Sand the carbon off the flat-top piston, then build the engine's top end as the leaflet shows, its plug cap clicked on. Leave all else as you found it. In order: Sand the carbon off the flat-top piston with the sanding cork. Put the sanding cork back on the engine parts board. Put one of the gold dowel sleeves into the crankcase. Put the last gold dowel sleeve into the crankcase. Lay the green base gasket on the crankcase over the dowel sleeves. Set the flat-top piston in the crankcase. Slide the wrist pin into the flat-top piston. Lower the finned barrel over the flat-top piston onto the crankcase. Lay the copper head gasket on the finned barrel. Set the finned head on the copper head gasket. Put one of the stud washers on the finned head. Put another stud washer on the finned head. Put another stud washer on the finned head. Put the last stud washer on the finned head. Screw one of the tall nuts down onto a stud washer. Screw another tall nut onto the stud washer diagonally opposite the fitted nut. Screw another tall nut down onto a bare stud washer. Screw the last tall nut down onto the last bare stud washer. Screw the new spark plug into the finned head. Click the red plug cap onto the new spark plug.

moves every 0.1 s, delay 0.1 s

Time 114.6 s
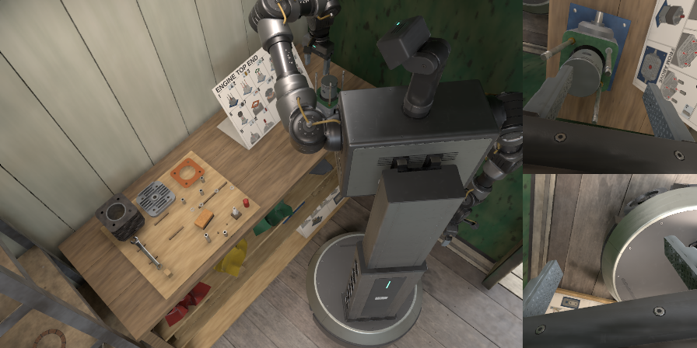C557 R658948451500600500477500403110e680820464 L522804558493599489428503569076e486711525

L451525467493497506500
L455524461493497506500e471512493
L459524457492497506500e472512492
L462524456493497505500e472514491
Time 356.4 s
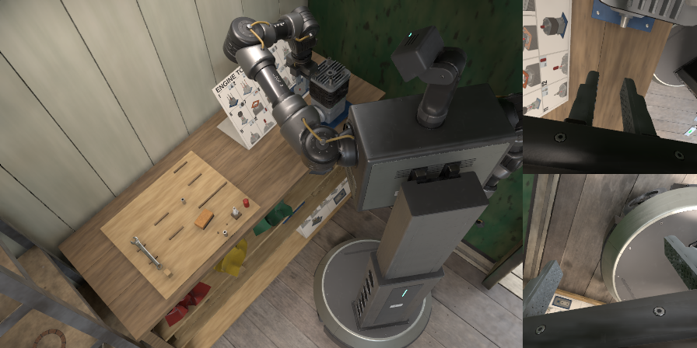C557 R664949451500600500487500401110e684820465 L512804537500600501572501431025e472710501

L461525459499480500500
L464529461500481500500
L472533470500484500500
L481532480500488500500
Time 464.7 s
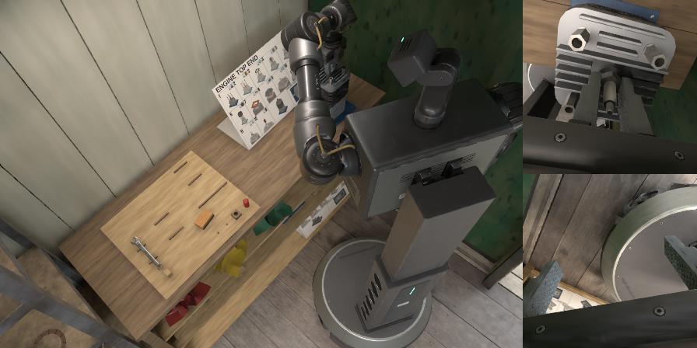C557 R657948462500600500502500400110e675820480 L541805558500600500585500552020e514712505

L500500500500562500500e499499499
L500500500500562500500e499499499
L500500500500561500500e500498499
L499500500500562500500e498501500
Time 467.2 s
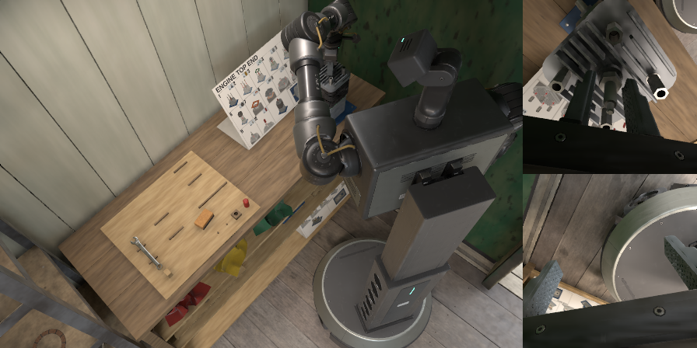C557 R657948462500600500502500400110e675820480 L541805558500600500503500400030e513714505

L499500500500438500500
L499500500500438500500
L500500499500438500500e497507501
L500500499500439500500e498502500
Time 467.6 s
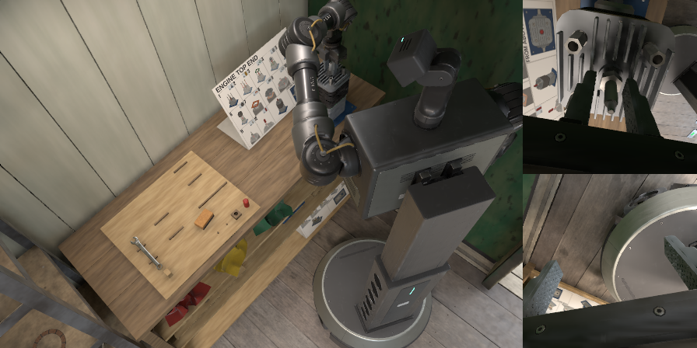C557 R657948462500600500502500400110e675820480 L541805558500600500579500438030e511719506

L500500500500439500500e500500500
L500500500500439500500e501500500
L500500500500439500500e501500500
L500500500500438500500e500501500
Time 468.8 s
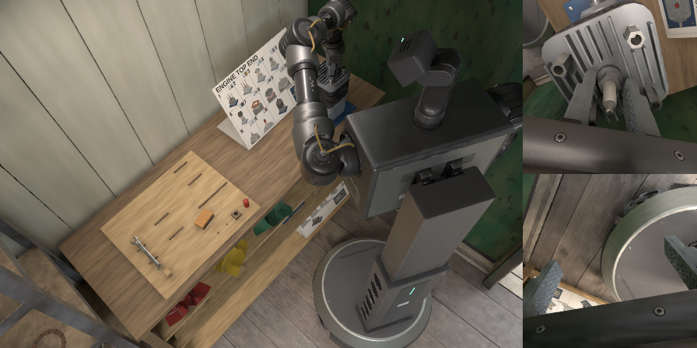C557 R657948462500600500502500400110e675820480 L541805558500600500463500593030e511719506

L500499500500438500500e499498499
L500500499500439500500e500501500
L500500499500438500500e499502500
L500500500500438499500e499500500
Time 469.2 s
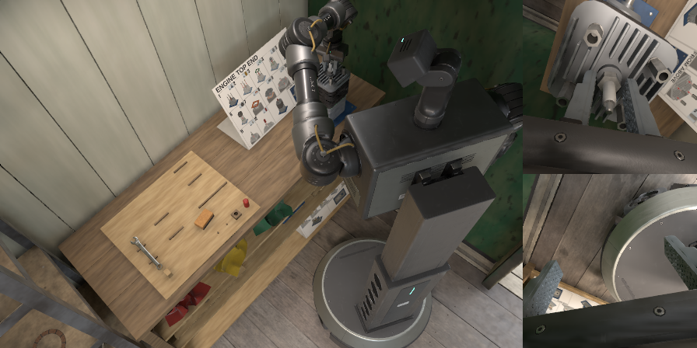C557 R657948462500600500502500400110e676820480 L541805558499600500409499541030e511719506

L500500500500452499500
L499500500500474500500
hold
L500499500
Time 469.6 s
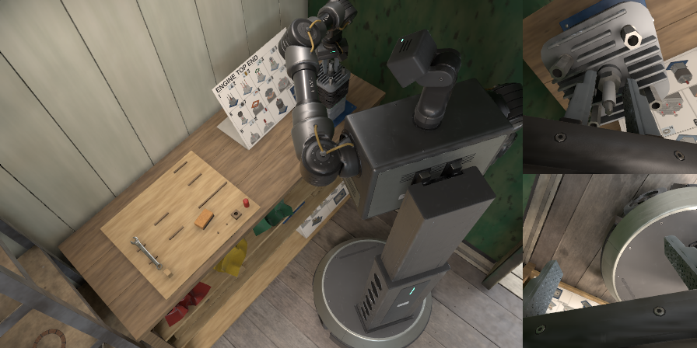C557 R657948462500600500502500400110e676820480 L541805558500600500401500487030e511720506

hold
L500499500500501500486
hold
hold
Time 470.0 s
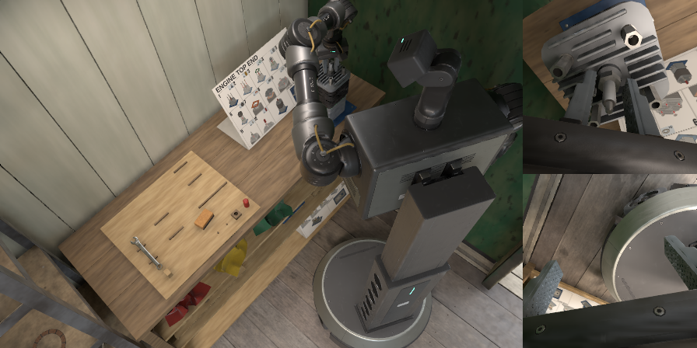C557 R657948462500600500502500400110e676820480 L541805558500600500401500488030e511719506

hold
hold
hold
hold
hold
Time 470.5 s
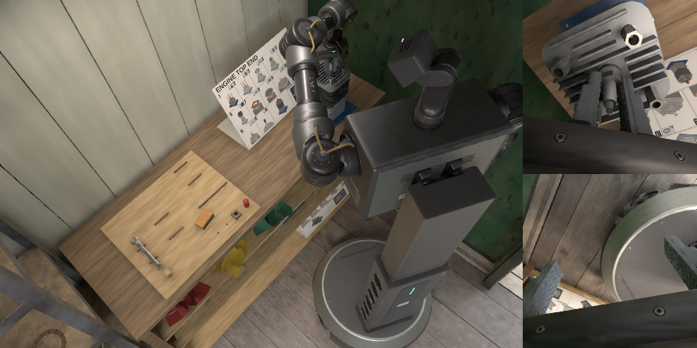C557 R657948462500600500502500400110e676820480 L541805558500600500401500488020e511719506

L499500499500504500500
L500500500500524500500
L500500500500546500500e503488498
L500500500500558500500
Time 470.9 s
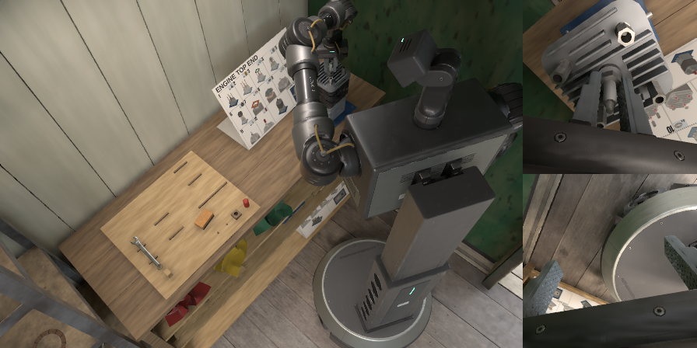C557 R657948462500600500502500400110e676820480 L541805558500600500402500519020e512717506

L500500500500562500500
L500500499500562500500
L499500499500562500500e503491498
L499500500500562500500e502496499
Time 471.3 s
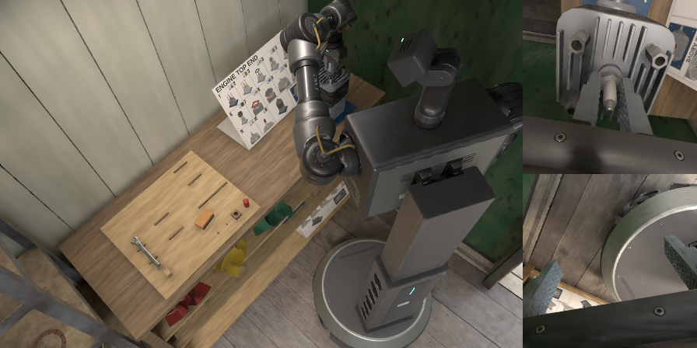C557 R657948462500600500502500400110e675820480 L541805558500600500442500582020e513713505

L499500500500562500500e499499499
L499500500500562500500e500501500
L499500500500562500500e500500500
L499500500501561500500e498500500
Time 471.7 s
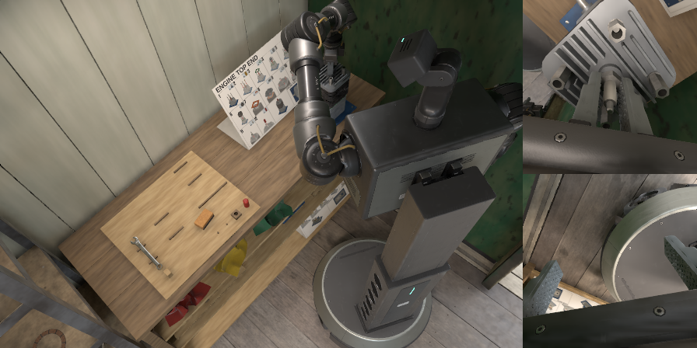C557 R657948462500600500502500400110e675820480 L541805558500600500537500593020e514712505

L499500500501561500500e499500500
L499500500500562500500e500500500
L500500500500562500500e500500500
L500500500500562500500e501500500
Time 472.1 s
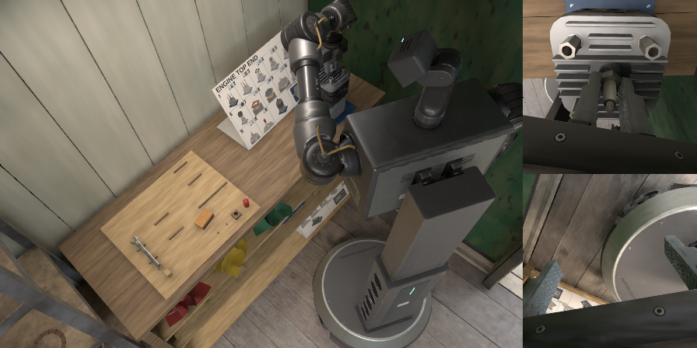C557 R657948462500600500502500400110e675820480 L541805558500600500595500533020e514712505

L500500500500562500500e500499499
L500500500500561500500e499499499
L500500500500562500500e499501500
L500500500500562500500e500500500
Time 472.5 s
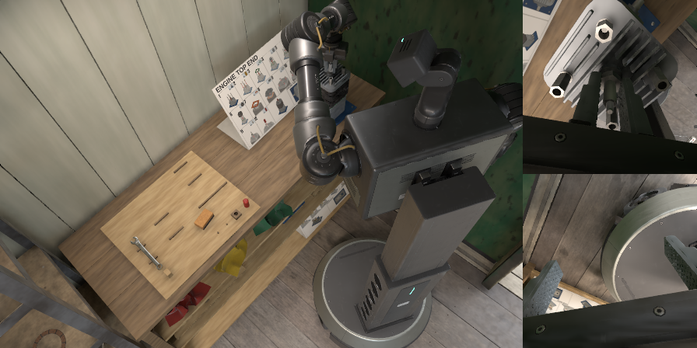C557 R657948462500600500502500400110e676820480 L541805558500600500591500458020e514712505

L500500500500562500500e498499499
L500500500500562500500e498499499
L500500500500562500500e500500500
L500500500500563500500e500498499
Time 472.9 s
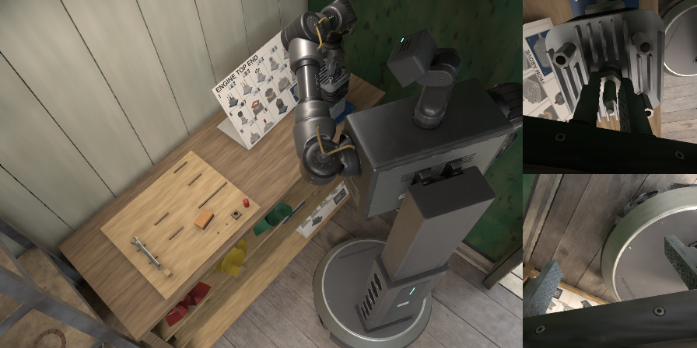C557 R657948462500600500502500400110e675820480 L541805558500600500516500401020e514712505

L500500500500558500500
L500500500500538500500
L500500500500515500500
hold
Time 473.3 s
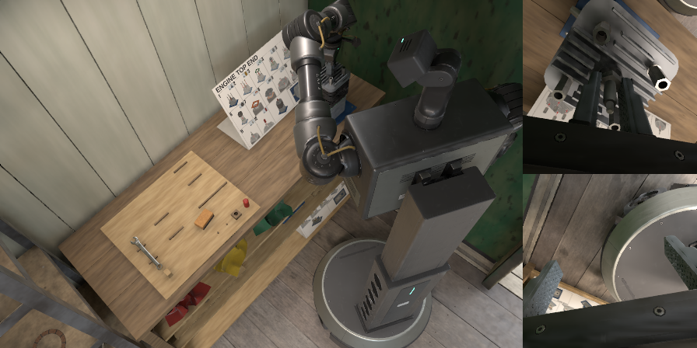C557 R657948462500600500502500400110e676820480 L541805558500600500462500408020e515710504

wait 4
L501500500
hold
hold
L501500500500500500510
hold
hold
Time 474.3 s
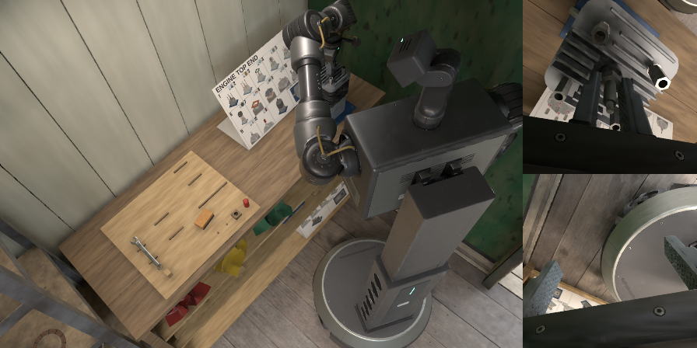C557 R657948462500600500502500400110e676820480 L541805558499600500461500408020e515710504

hold
hold
hold
L499500499500487500500
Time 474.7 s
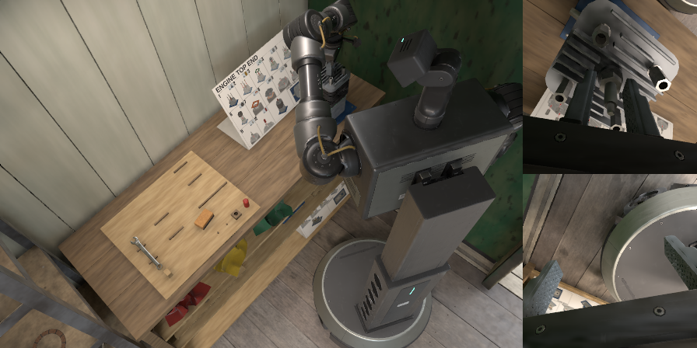C557 R657948462500600500502500400110e676820480 L541805558500600500461500408030e515710504

L499500499500464500500
L500500500500446499500
L500500500500440500500
L499500500500439500500
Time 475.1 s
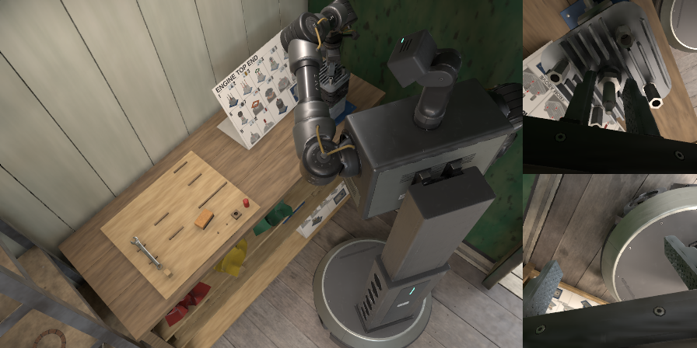C557 R657948462500600500502500400110e676820480 L541805558500600500524500403030e513715505

L500500500500438500500
L500500500500438500500e497510502
L500500499500438500500e499504501
L500500499500439500500e501502501
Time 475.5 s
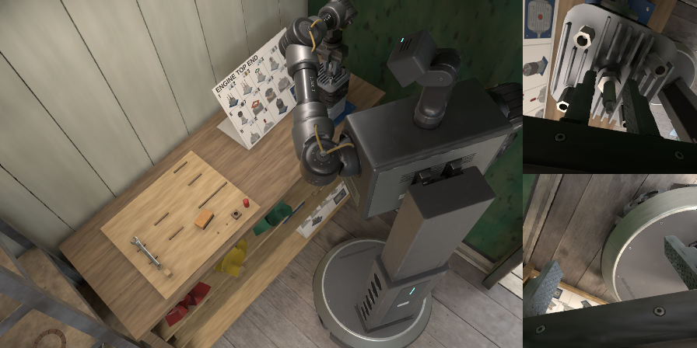C557 R657948462500600500502500400110e676820480 L541805558500600500585500447030e512718506

L500500500500439500500e500501500
L500500500500438500500e501500500
L500500500500438500500e502498500
L500500500500439500500e501499500
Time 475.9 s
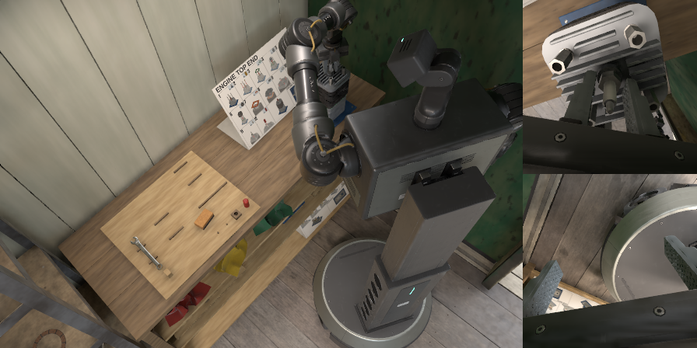C557 R657948462500600500502500400110e676820480 L541805558500600500591500541030e511719506

L500500500500438500500e500500500
L500500499500438500500e499501500
L500499500500438500500e500500500
L500500500500438500500e500501500
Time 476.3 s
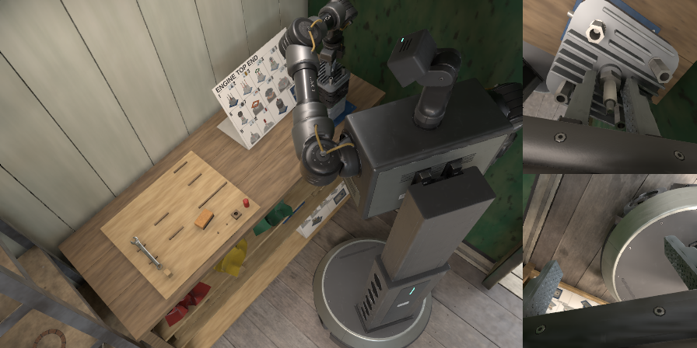C557 R657948462500600500502500400110e675820480 L541805558500600500527500596030e511719506

L500500500500439500500e502499500
L500500500500439500500e500501500
L500499500500439500500e500501500
L500500499500438499500e498500500
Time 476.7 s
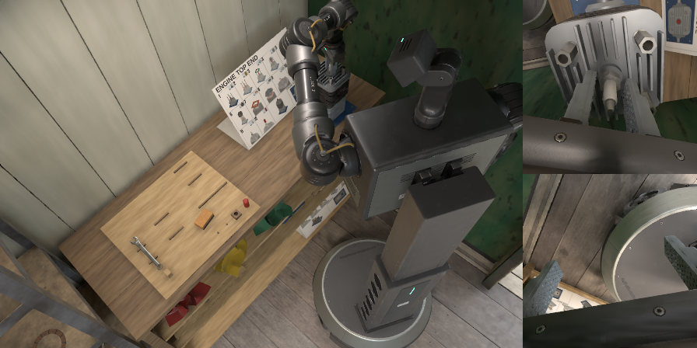C557 R657948462500600500502500400110e675820480 L541805558500600500444500583030e512719506

L500500499500438499500e499499500
L499500500500438500500e500499500
L500500500500439500500e500501500
L500500500500452500500
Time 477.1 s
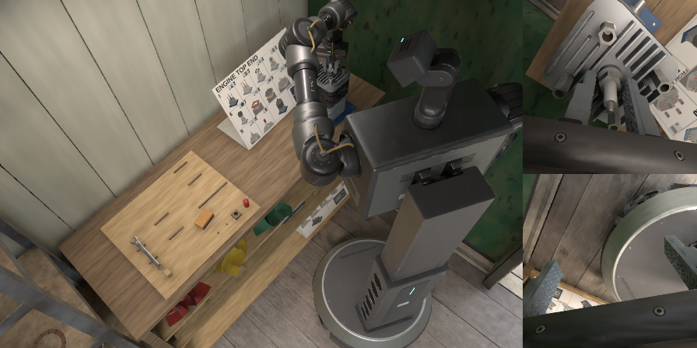C557 R657948462500600500502500400110e675820480 L541805558500600500401500510030e511719506

L500500500500474500500
hold
hold
hold
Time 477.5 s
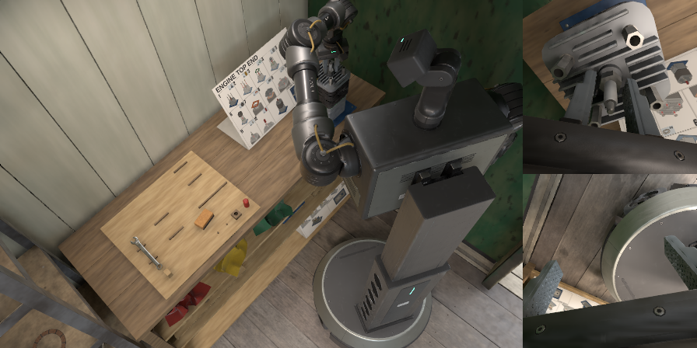C557 R657948462500600500502500400110e676820480 L541805558500600500401500488030e511720506

L500500499500500500486
hold
L500500500
hold
L500500500500513500500
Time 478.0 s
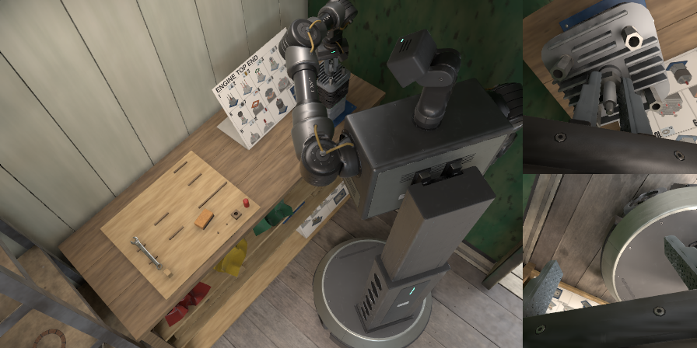C557 R657948462500600500502500400110e676820480 L541805558499600500401500487020e511720506

L500500500500537500500
L500500500500555500500
L501500500500561500500e505484497
L501500500500561500500
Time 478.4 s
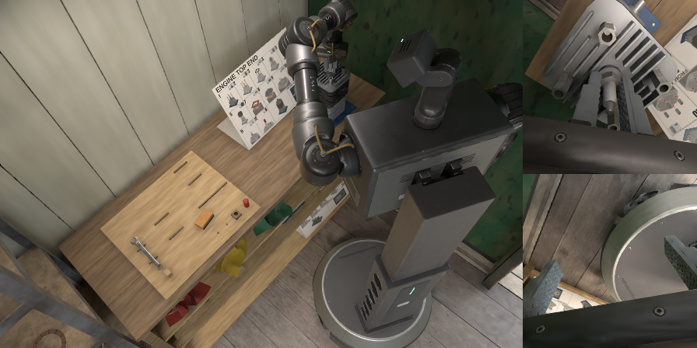C557 R657948462500600500502500400110e676820480 L541805558500600500414500550020e512716505

L501500500500561500500
L501500500500562500500e503492498
L501500500500561500500e502496499
L501500500500562500500e501500500
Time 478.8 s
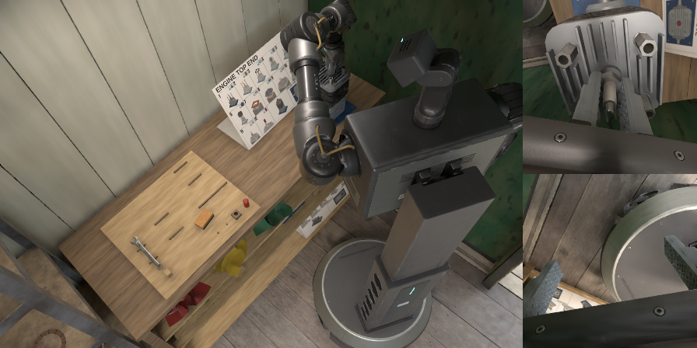C557 R657948462500600500502500400110e676820480 L541805558500600500483500598020e514712505

L501500500500562500500e500501500
L501500499500561500500e499503501
L501500499500562500500e499500500
L501500499500562500500e500500500
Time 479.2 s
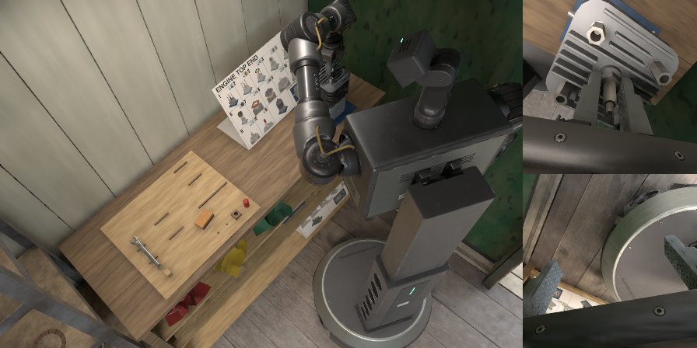C557 R657948462500600500502500400110e675820480 L541805558500600500564500577020e514712505

L501500499500562500500e500501500
L501500499500562500500e498502500
L501500499500562500500e499501500
L501500499500561500500e500500500
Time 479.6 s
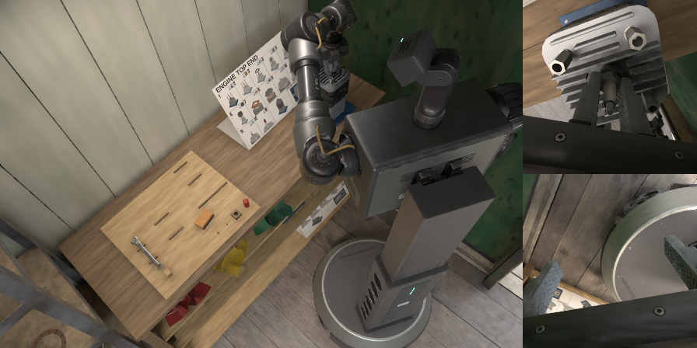C557 R657948462500600500502500400110e676820480 L541805558500600500600500499020e514713505

L500500499500561500500e499500500
L500500499500562500500e499500500
L500500499500562500500e499501500
L500500499500562500500e499501500
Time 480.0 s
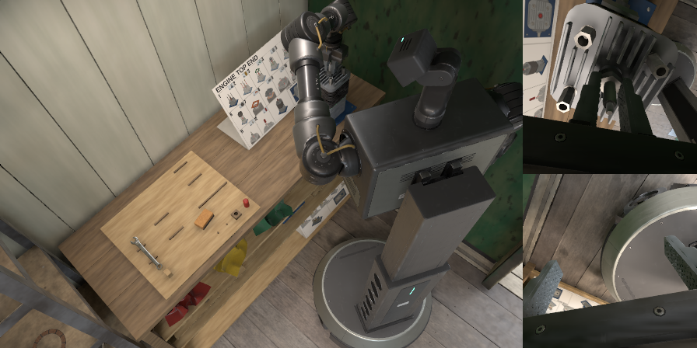C557 R657948462500600500502500400110e675820480 L541805558500600500564500423020e514713505

L500500499500561500500e499501500
L500500499500561500500e499500500
L500500499500561500500
L500500500500548500500
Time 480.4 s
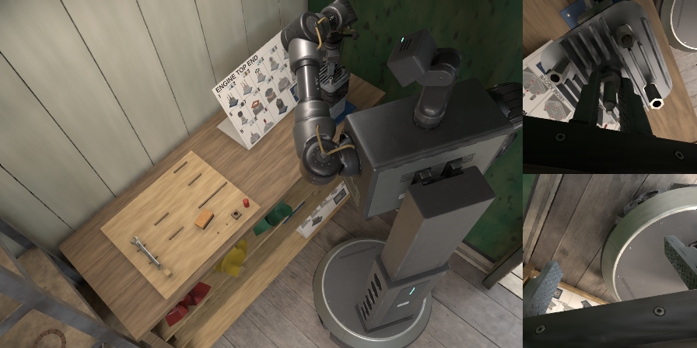C557 R657948462500600500502500400110e675820480 L541805558500600500483500401020e514712505

L500500500500526500500
hold
hold
hold
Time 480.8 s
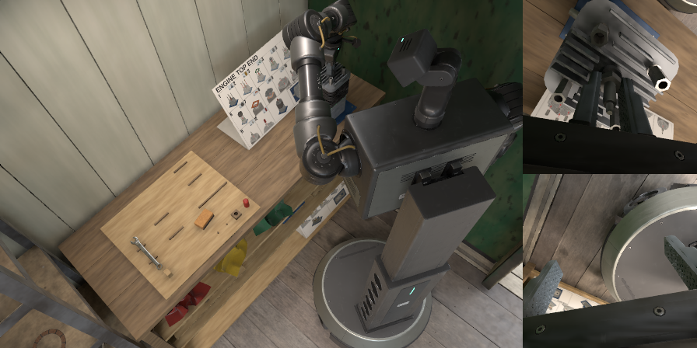C557 R657948462500600500502500400110e675820480 L541805558500600500461500408020e515710504

L500500500500500500510
hold
hold
hold
hold
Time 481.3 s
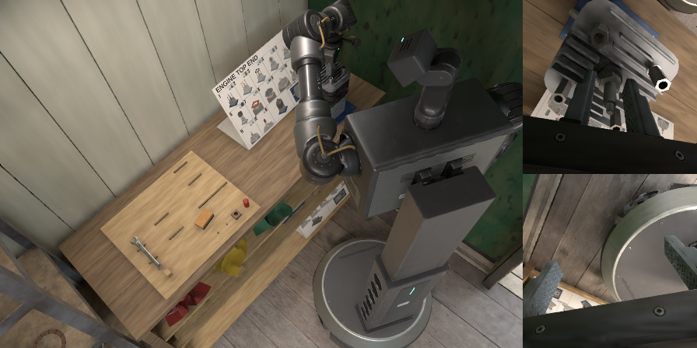C557 R657948462500600500502500400110e675820480 L541805558500600500461500408030e515711504

hold
L499499500500486500500
L499499500500463500500
L500500500500446500500
L500501500500439500500
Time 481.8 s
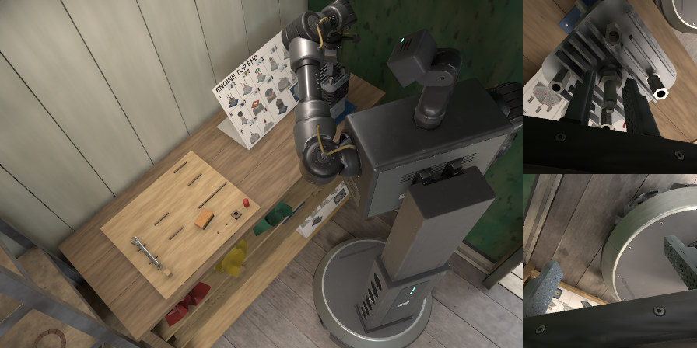C557 R657948462500600500502500400110e675820480 L541805558500600500503500400030e514713505

L500500500500439500500
L499500499500439500500
L500500499500438500500
L500500500500439500500e500505501
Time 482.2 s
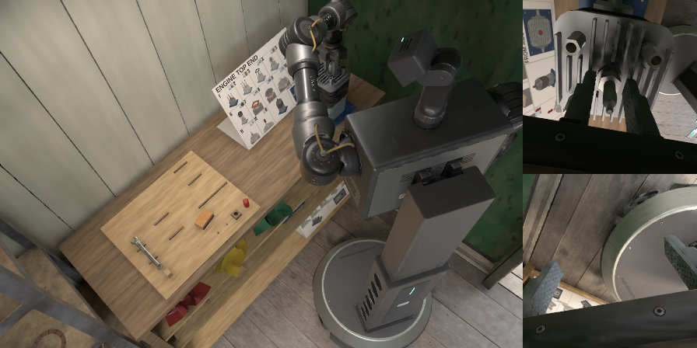C557 R657948462500600500502500400110e675820480 L541805558500600500579500438030e511719506

L500500500500439500500e502498500
L500499500500438500500e500495499
L501499499500438500500
L500500499500438500500e499501500
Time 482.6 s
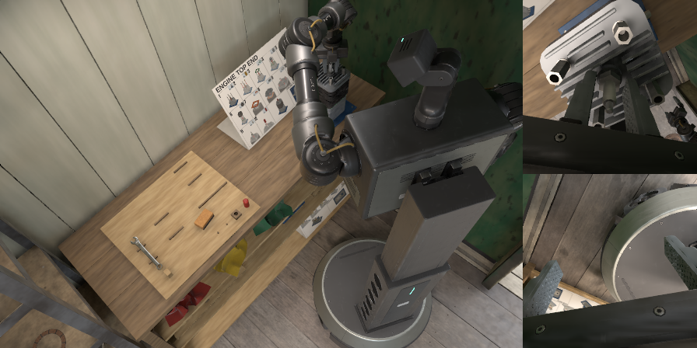C557 R657948462500600500502500400110e675820480 L541805558500600500598500520030e511719506

L499501500500438500500e501499500
L499500500500439500500e501498500
L500499500500438500500e501499500
L500499500500438500500e501499500
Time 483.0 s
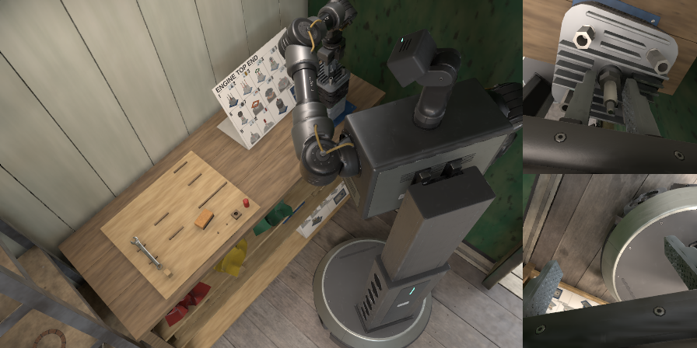C557 R657948462500600500502500400110e675820480 L541805558500600500548500588030e511719506

L500500500500438500500e500501500
L500500500500438500500e500501500
L500500500500439500500e501500500
L500500500500439500500e500501500
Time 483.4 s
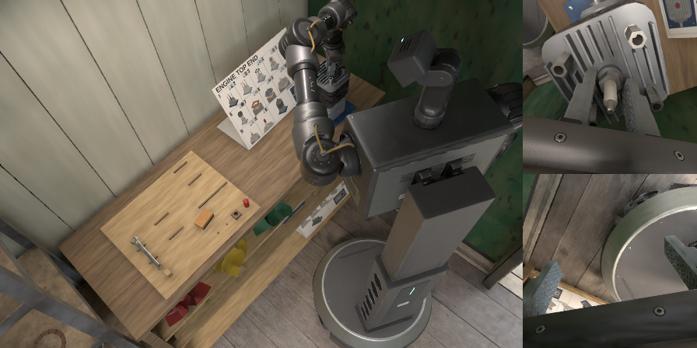C557 R657948462500600500502500400110e675820480 L541805558500600500473500596030e511719506

L500500499500438499500e500502501
L500500500500438499500e500499500
L499500500500438500500e502498500
L500500500500439500500
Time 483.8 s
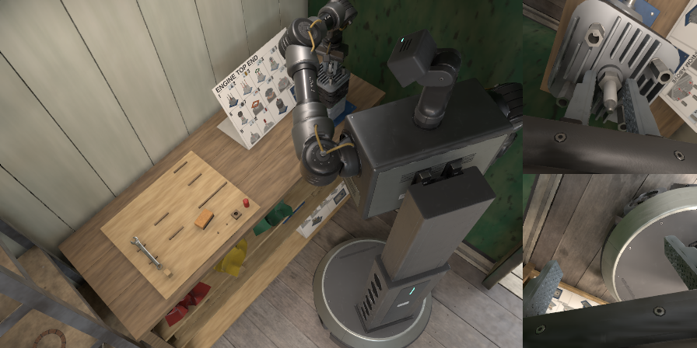C557 R657948462500600500502500400110e676820480 L541805558500600500409500542030e511719506

L500500499500451500500
L500500499500474499500
hold
hold
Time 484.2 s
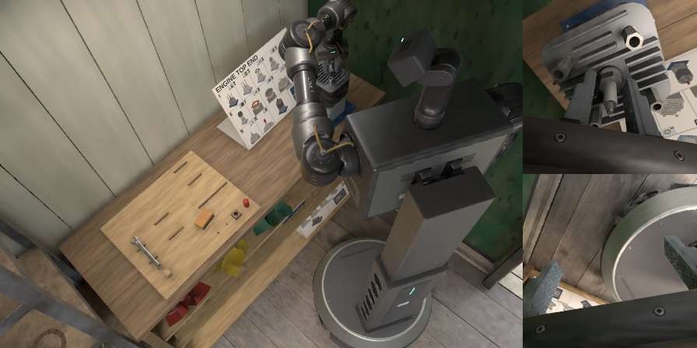C557 R657948462500600500502500400110e675820480 L541805558500600500401500487030e510721506

hold
L500500500500500500470
hold
hold
hold
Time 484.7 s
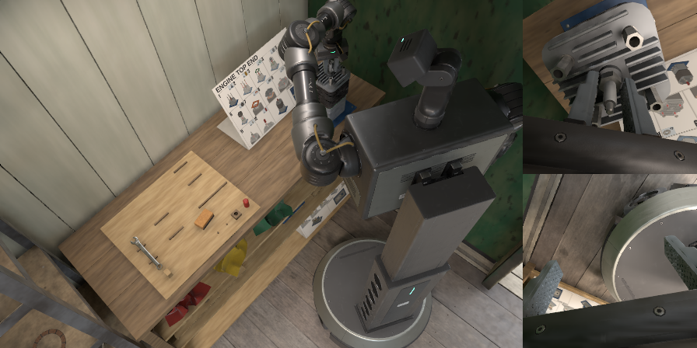C557 R657948462500600500502500400110e675820480 L541805558500600500401500487020e510721506

hold
hold
L500500500500504500500
L500500500500525500500e504491499
L500500500500547501500
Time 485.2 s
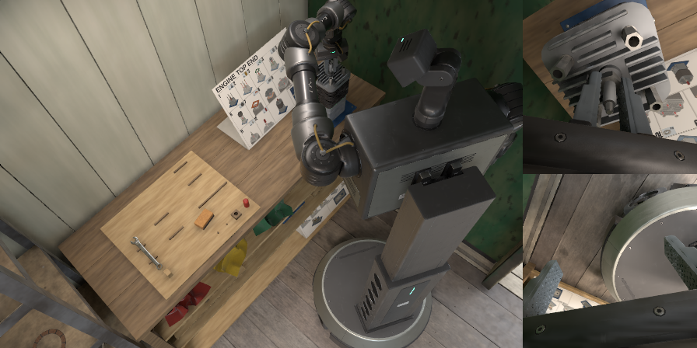C557 R657948462500600500502500400110e675820480 L541805558500600500400500492019e511720506

L500500500500559501500
L500500500500561500500
L500500500500561500500
L500500500500561501500
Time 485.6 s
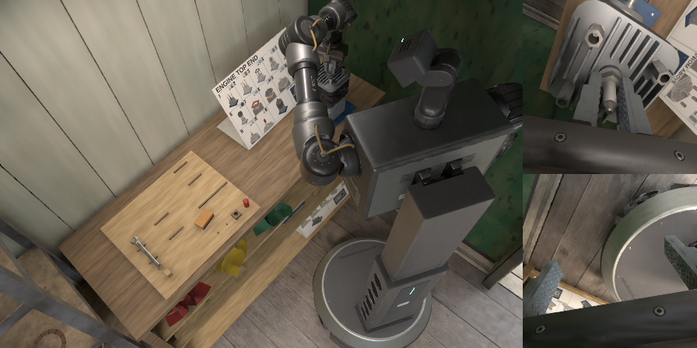C557 R657948462500600500502500400110e675820480 L541805558500600500426500567019e512715505

L500500500501562500500e505492499
L500500500500562500500e502496499
L500500500501562500500e501498500
L501499500501562500500e499500500
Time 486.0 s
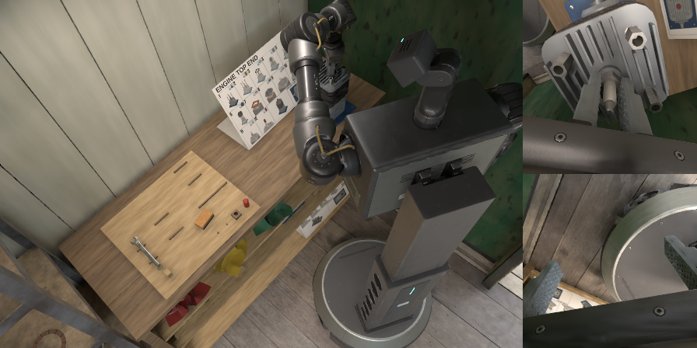C557 R657948462500600500502500400110e675820480 L541805558500600500493500600019e514713505

L501499500501561500500e499500500
L500499500501561500500e499499500
L500500499501562500500e499499500
L500500499501562500500e497500500
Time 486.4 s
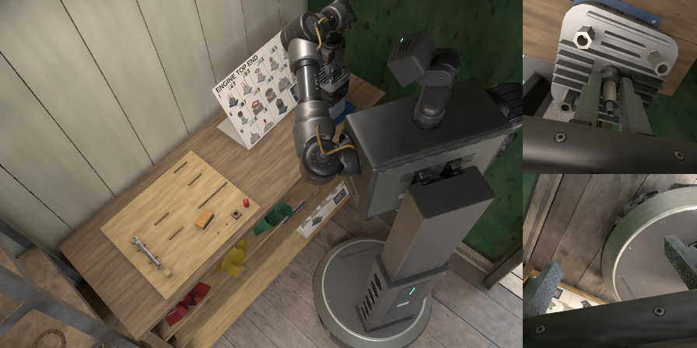C557 R657948462500600500502500400110e675820480 L541805558500600500579500561019e514713505

L500500499500562500500e499501500
L500500499500562500500e499500500
L500500499500561500500e500500500
L500500499500559500500e499500500
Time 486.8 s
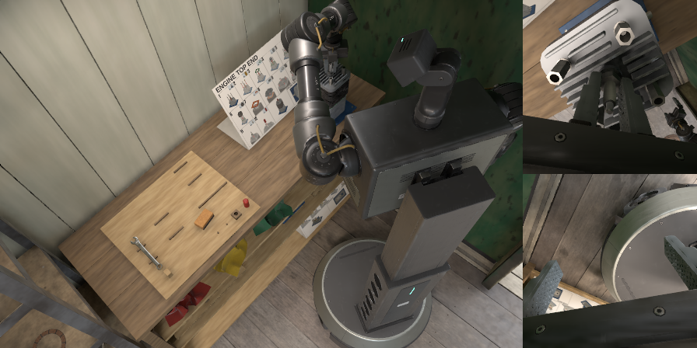C557 R657948462500600500502500400110e675820480 L541805558500600500598500479019e514713505

L500499499500546500500
L500499499500531500500e500500500
L500499499500523500500
L500499499500521500500
